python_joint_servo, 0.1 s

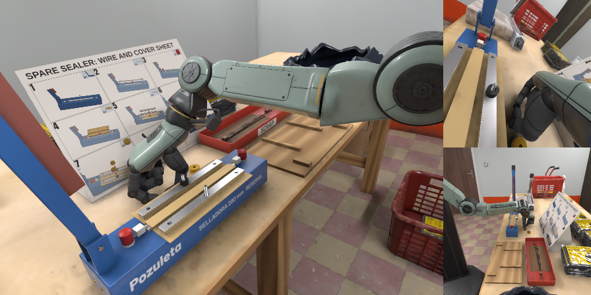R joints -74 37 56 31 -72 -52, 147 677 -3, -6 -4 -100, -56 83 0, 2, tips 22 41 128, 25 70 130, 8 53 80, -13 49 72. Torso joints 632. Base. Camera -239 406 352, 83 28 -48, 27 -96 -9
arm.servo_j([-1.300, 0.643, 0.981, 0.547, -1.259, -0.911])
arm.gripper.move(0.002)
arm.move_thumb(0.022, 0.041, 0.128)
arm.move_index(0.025, 0.070, 0.130)
arm.move_middle(0.008, 0.053, 0.080)
arm.move_ring(-0.013, 0.049, 0.072)
torso.move(0.632)
base.move(0.000, 0.000, 0.000)

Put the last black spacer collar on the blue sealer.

arm.servo_j([-1.300, 0.643, 0.983, 0.546, -1.260, -0.910])
arm.gripper.move(0.000)
arm.move_thumb(0.023, 0.046, 0.126)
arm.move_index(0.025, 0.065, 0.128)
arm.move_middle(0.008, 0.053, 0.077)
arm.move_ring(-0.013, 0.049, 0.070)
